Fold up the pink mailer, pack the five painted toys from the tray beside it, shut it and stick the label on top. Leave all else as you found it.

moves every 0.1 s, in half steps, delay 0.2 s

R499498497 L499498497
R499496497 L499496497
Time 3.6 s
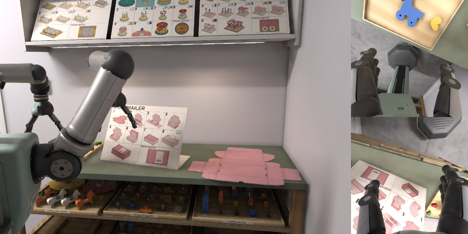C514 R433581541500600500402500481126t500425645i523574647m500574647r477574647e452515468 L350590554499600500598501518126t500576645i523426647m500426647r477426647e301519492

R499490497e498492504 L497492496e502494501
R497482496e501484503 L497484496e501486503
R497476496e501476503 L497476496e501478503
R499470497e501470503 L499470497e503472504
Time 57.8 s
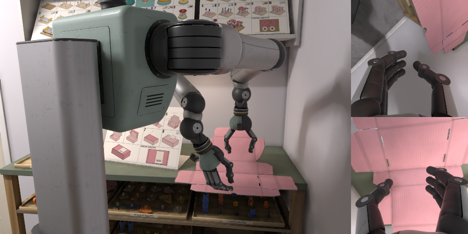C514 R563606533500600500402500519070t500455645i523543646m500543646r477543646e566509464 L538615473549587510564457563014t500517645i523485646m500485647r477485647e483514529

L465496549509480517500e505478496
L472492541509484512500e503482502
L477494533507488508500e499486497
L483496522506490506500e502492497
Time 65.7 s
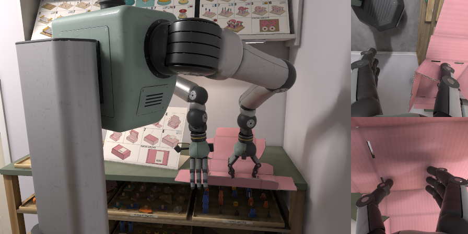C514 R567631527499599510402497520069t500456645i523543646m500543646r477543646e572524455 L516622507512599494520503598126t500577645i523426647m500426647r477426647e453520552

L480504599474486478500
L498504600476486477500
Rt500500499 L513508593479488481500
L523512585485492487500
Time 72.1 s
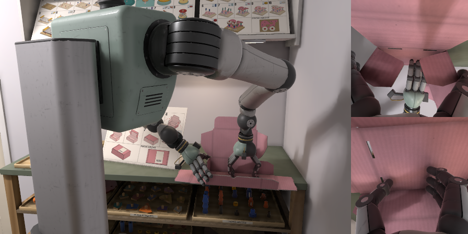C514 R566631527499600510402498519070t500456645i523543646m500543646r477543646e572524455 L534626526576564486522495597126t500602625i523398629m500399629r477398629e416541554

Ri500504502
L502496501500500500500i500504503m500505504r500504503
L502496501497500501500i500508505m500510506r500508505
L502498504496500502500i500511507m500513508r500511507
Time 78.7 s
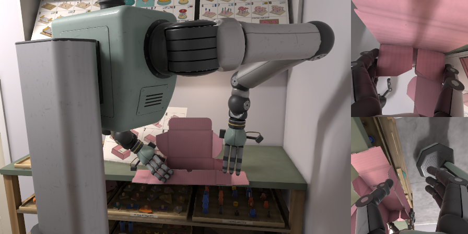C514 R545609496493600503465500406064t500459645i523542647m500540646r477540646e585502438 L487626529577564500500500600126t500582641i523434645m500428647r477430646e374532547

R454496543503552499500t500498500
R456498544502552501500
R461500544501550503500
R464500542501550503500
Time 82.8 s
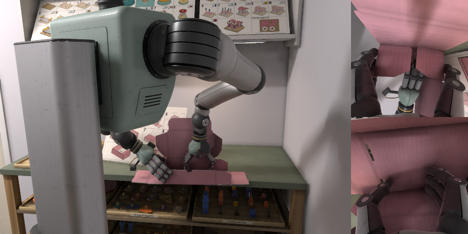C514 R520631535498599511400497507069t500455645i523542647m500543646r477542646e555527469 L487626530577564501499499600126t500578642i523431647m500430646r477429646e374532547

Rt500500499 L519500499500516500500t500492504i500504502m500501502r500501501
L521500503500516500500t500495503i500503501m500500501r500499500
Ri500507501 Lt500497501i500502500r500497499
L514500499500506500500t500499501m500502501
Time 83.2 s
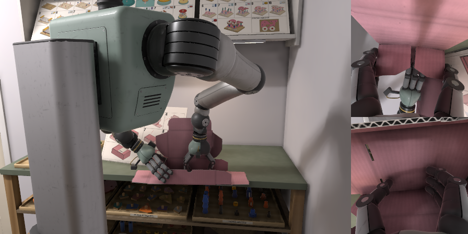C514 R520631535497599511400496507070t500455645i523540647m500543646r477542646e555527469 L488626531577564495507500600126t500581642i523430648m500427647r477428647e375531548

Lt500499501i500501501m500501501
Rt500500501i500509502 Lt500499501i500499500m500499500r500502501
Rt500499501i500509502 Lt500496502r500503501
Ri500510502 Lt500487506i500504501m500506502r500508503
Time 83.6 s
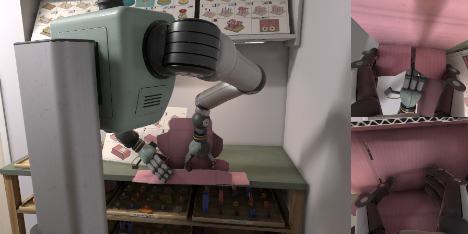C514 R520631535497599511400496507069t500456644i523541646m500543646r477542646e556527469 L489626531576564494508500600126t500585640i523429648m500425646r477426647e376531548

Lt500476509i500512503m500513504r500513504
Lt500467510i500517504m500518505r500517504
Ri500511501 Lr500516504
Lt500470510i500519503m500517505r500517503
Rt500498500 Lt500475509i500518503m500515504r500516503
Ri500512501 Lt500477508i500516503m500513504r500514503
Lt500480508i500514503m500511504r500511503
Lt500483507i500512502m500509503r500510502
Ri500513501 Lt500485506i500511502m500508503r500508502
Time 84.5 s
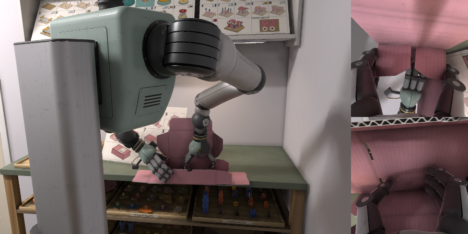C514 R520631535498599512400497507069t500456645i523542646m500543646r477542646e555527469 L489626530577564494508500600126t500582641i523432647m500429647r477431647e376531548

Ri500513501 Lt500486506i500510502
Rt500497500i500514502 Lt500487506m500508503r500507502
R499514495t500496500i500515501m500501500r500501500 Lt500488506i500508502m500507502r500506502
R499500495t500493500i500518501m500503500r500504500 L505498499r500505502
R497480494t500496500i500518501 L503496499t500488506m500506502
R499446490t500499500 L501498498m500505502
R502416485i500494500e525448493 Lt500484507i500512502m500508502r500510502
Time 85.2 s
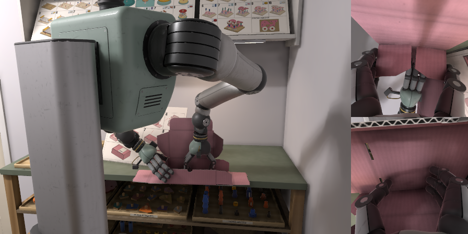C514 R520630535498599512400497507075t500451645i523556648m500544646r477545646e556526469 L489626531577564493509500600126t500582641i523432647m500430647r477431647e376531548

R509414473501492498500i500488499 Lt500483507i500513502m500509502r500511502
R514430464499482497500 Li500513502m500509502r500512502
R520456456498468499500i500494499 L499500497500500500500t500484507m500507501r500510501
R523476451498454499500 L498500499500498500500t500485506i500512502m500505501r500509501
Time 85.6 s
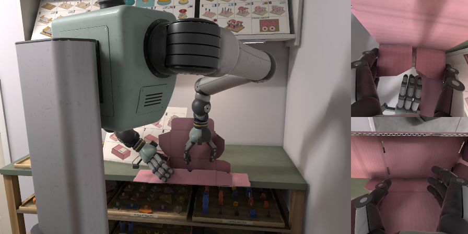C514 R522612529499599512400499498076t500452645i523548647m500545646r477546646e564516465 L489626530577564493509500600126t500582641i523433647m500432648r477433647e376530548

R525490445497450498500 L501500498500496500500t500486506i500511502
R525492445498450496500 L501500498500494500500t500487506i500510502m500504501r500508502
R525492445499450497500 Lt500489505i500508502m500503501r500507502
R527492446498450499500 L499500497500496500500t500490505i500506502m500502501r500506502
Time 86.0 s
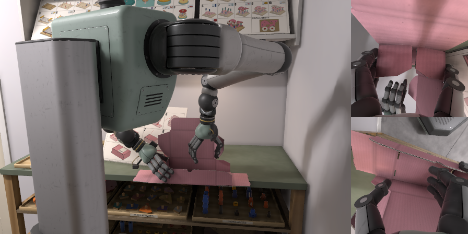C514 R528609517497599510408501461076t500452645i523547646m500545646r477546646e572511458 L489626531577564495506500600126t500582641i523433647m500431647r477432646e376531548

R530496448497450498500e526478467 L500498496500496500500m500501501r500505502
R535498451497450498500e524476470 L500498496500496500500t500491505
R540500454498450499500 Lt500490505i500509502m500504501r500507502
R545504459500452500500 Lt500487506i500511502m500507502r500510502
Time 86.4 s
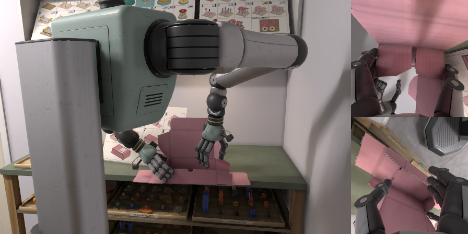C514 R534609508495600507426501432076t500452645i523547646m500545646r477546646e578506449 L489626531577564497504500600126t500582642i523431647m500429647r477431646e375531548

R546506460498450499500 Lt500484506i500513502m500508502r500512502
R549506459498450499500 Lm500507502
R548504461498450499500 Lt500486506i500512503m500506502r500510503
R548504461500450500500 Lt500487506i500510503m500505502
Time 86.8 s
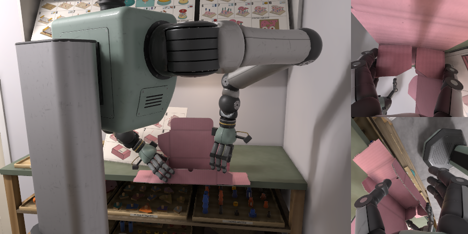C514 R545610498493600504461501408076t500452645i523547646m500545646r477546646e584503441 L489626530577564497504500600126t500582642i523432647m500431647r477432646e375532548

R548506461500450500500e514484469 Lt500488505i500509502m500504501r500508502
R544506463498452499500 Lt500489505
R526502478498470499500 Lt500488505i500511502r500509502
R508500491
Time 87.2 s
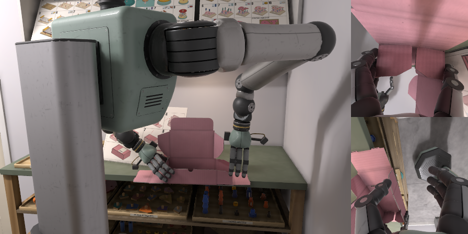C514 R554611491493600501493500400076t500452645i523547646m500545646r477546646e587500433 L489626530577564497504499600126t500582642i523432647m500431647r477432647e375531548

Li500510502
Lt500489505i500508502m500503501r500508502
R499504497 Lt500490505i500507502r500507502
R505534496500504500500 Li500506502m500502501r500506502
R510568494500510500500 Lt500490505i500507502
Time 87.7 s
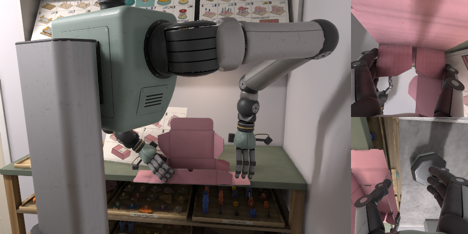C514 R555611490493600500497500400076t500452645i523547646m500545646r477546646e587500433 L489626530577564497504500600126t500582641i523432647m500431647r477432646e375531548

R509578496500510500500 Lt500489505i500509502m500503501r500507502
R505568499 Lt500487505i500511502m500505501r500509502
R503558499503502499500 Lt500486506m500506502r500510503
R501548503 Lt500487506i500512503
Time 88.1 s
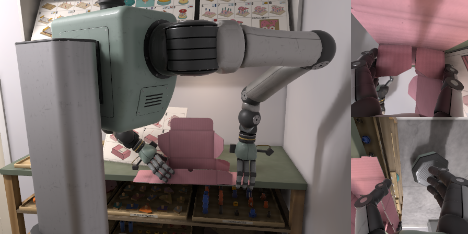C514 R557625490493600500492499400076t500452645i523547646m500545646r477546646e586510435 L489626531577564497504499600126t500582642i523432647m500430647r477431647e375531548

R501528510 Li500511503
R501508519 Lt500488505m500504501r500509502
R501498522500500500500 Lm500505502r500509502
R501498522 Lt500486506i500512503r500510502
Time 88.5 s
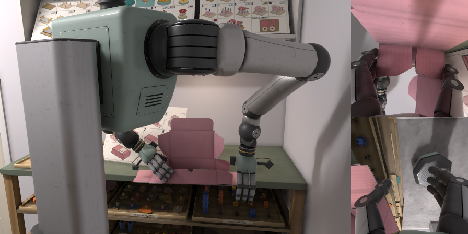C514 R557634492493600501491500400076t500452645i523547646m500545646r477546646e585515438 L489626530577564497504500600126t500582642i523432647m500431647r477432647e375531548

R500498521 Lm500506502
R500498516 Lt500487506
R495494497 L500500496500500500500i500511502m500505501
R487488479e505488496
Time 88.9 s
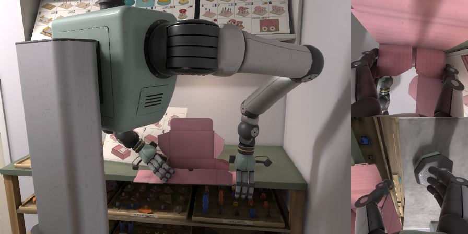C514 R558634497493600500491500400074t500454645i523547646m500545646r477546646e583515441 L489626531577564498503500600126t500583641i523433647m500432648r477433647e375531548

R477476475
R473468482
R482476492
hold
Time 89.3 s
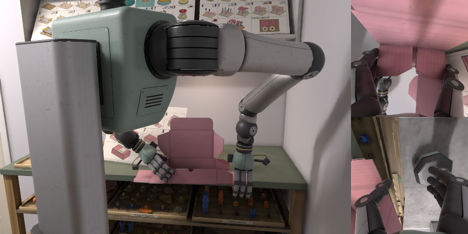C514 R554630494493600501491500400075t500453645i523547646m500545646r477546646e584512439 L489626530577564498503500600126t500583641i523433647m500432647r477433647e375532548

Lt500487506i500509502m500503501r500508502
hold
R499498497500498500500t500498500i500501500m500503500r500502500
R494496499500492500500t500494500i500505500m500506500r500506500 L499498497500498500500m500504501
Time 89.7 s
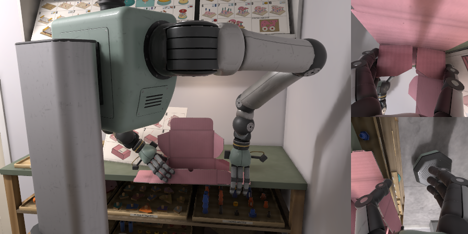C514 R553628493493600501491500400075t500453645i523547646m500545646r477546646e584511439 L489626530577564498503500600126t500583641i523433647m500432647r477433647e375532548

R491494499500486500500t500491500i500508500m500509500r500509500
R494494499500488500500t500489500i500511500m500511500r500511500 L498500499500498500500
Rt500487500i500511500m500512500r500511500 L498500499500496500500
Rt500488500i500512500m500512500r500511500 L499500497500496500500
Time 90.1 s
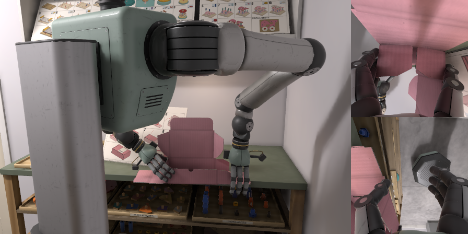C514 R551628494493600500498500400088t500447645i523552646m500552646r477553646e584510440 L489626530577564498502500600126t500583641i523433647m500432647r477432647e375532548

Rt500487500i500511500m500511500r500511500 L502498497500496500500
Rt500489500i500511500m500508501r500508501 L501498498500496500500
Rt500491500i500509500m500507500r500509500 L499498497500496500500
Rt500494500m500506500
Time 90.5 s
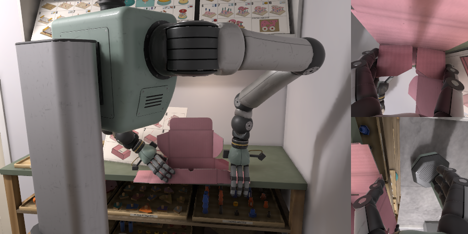C514 R551628493493600500499500400120t500431646i523569647m500568647r477568647e584510440 L489626531577564501499500600126t500583641i523433647m500432647r477432647e375532548

Rt500495499
Rt500496499
hold
Rt500497499
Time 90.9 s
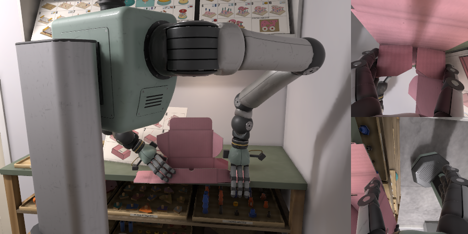C514 R551628493493600500499500400126t500425645i523574647m500574646r477574646e584510440 L489626531577564502498500600126t500583641i523433647m500432647r477432647e375533547

R498498499t500498499
L500500496
R500498500t500499499
hold
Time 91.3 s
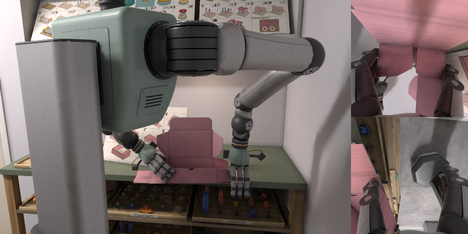C514 R551628494493600500499500400126t500423645i523574647m500574647r477574646e584510440 L489626531577564502498500600126t500583641i523433647m500432647r477432647e375533547

hold
Rt500499499
hold
R490498510500502500500
R475496532t500499500
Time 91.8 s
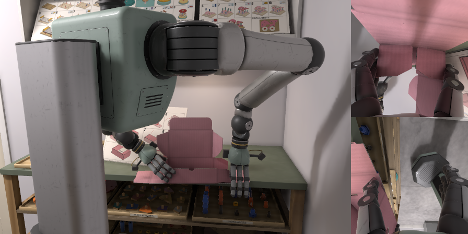C514 R551627494493600500499500400126t500424644i523574647m500574647r477574646e584510441 L489626531577564502498500600126t500583641i523433647m500432647r477432647e375533547

R460496546500502500500t500499500
R449496549
R440498537t500499500
R433500517t500499500
